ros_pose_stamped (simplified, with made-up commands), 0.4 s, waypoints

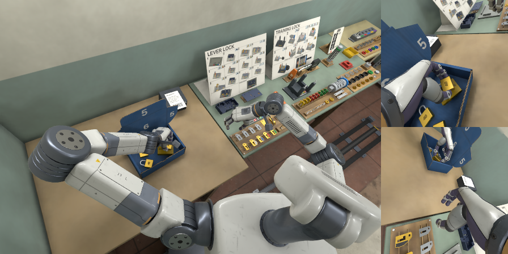R 519 -50 111, 2 0 -100, 13 99 1, 46, tips 15 16 124, 24 77 125, 6 78 125, -10 40 67, -21 39 59. L 438 264 61, -5 -22 -97, -98 18 1, 34, tips 14 -22 124, 23 -71 125, 6 -71 125, -10 -43 56, -22 -42 51. Base. Camera -4 271 934, 52 -11 -84, -2 -99 12
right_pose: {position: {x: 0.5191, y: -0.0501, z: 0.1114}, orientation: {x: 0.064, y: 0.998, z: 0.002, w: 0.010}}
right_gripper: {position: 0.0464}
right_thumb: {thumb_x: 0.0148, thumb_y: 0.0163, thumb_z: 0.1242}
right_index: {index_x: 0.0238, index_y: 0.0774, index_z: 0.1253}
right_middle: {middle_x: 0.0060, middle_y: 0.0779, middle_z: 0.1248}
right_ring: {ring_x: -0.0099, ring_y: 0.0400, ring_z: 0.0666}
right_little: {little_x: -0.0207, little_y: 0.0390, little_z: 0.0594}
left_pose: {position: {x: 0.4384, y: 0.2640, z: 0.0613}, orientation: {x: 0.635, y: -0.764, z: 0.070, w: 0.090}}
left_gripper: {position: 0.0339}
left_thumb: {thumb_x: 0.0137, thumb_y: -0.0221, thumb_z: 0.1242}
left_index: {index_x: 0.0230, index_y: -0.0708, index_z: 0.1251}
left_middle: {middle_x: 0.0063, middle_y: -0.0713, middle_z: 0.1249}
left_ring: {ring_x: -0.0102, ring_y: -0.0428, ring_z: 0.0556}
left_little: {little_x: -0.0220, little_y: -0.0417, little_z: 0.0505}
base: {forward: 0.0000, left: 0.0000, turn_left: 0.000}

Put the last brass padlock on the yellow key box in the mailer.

right_pose: {position: {x: 0.5188, y: -0.0508, z: 0.1113}, orientation: {x: 0.064, y: 0.998, z: 0.003, w: 0.010}}
right_gripper: {position: 0.0465}
right_thumb: {thumb_x: 0.0149, thumb_y: 0.0154, thumb_z: 0.1244}
right_index: {index_x: 0.0237, index_y: 0.0772, index_z: 0.1253}
right_middle: {middle_x: 0.0060, middle_y: 0.0780, middle_z: 0.1248}
right_ring: {ring_x: -0.0100, ring_y: 0.0401, ring_z: 0.0667}
right_little: {little_x: -0.0203, little_y: 0.0390, little_z: 0.0594}
left_pose: {position: {x: 0.4383, y: 0.2647, z: 0.0402}, orientation: {x: 0.634, y: -0.765, z: 0.072, w: 0.086}}
left_gripper: {position: 0.0191}
left_thumb: {thumb_x: 0.0169, thumb_y: -0.0542, thumb_z: 0.1140}
left_index: {index_x: 0.0214, index_y: -0.0543, index_z: 0.1204}
left_middle: {middle_x: 0.0054, middle_y: -0.0554, middle_z: 0.1189}
left_ring: {ring_x: -0.0104, ring_y: -0.0430, ring_z: 0.0552}
left_little: {little_x: -0.0215, little_y: -0.0418, little_z: 0.0510}
